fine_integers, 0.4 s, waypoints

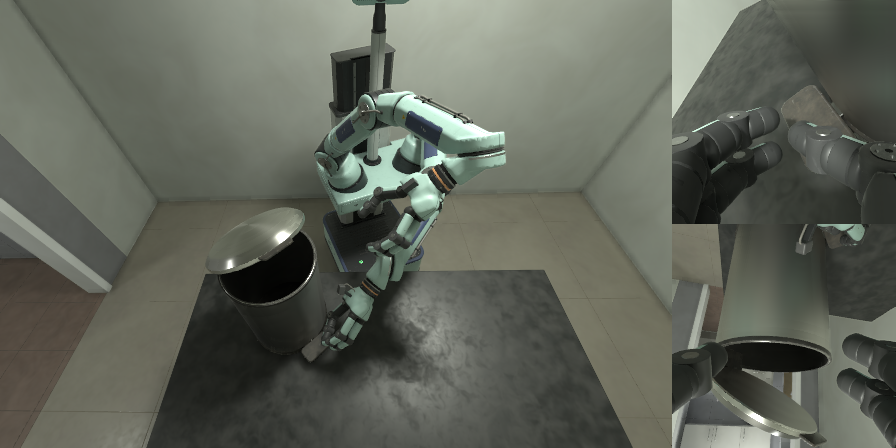R 632 -316 416, -12 -76 -64, 99 -15 0, 89, tips 0 -56 176, 15 55 178, -15 55 178. L 721 -476 82, 33 -81 -49, -87 -6 -49, 5, tips 0 15 177, 15 -13 178, -15 -13 178. Camera 1037 -519 968, -62 18 -76, 34 94 -5
63228,-31599,41605,18532,15837,-8594,8885,0,-5625,17628,1517,5504,17779,-1517,5516,17773,72121,-47583,8180,15605,-19272,13929,484,0,1481,17696,1517,-1252,17779,-1517,-1253,17779

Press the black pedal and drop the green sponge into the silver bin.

63291,-31569,41608,18528,15840,-8594,8881,0,-5705,17701,1517,5490,17870,-1517,5511,17845,72148,-47553,8780,15735,-19274,13931,528,0,1456,17692,1517,-1285,17791,-1517,-1286,17791
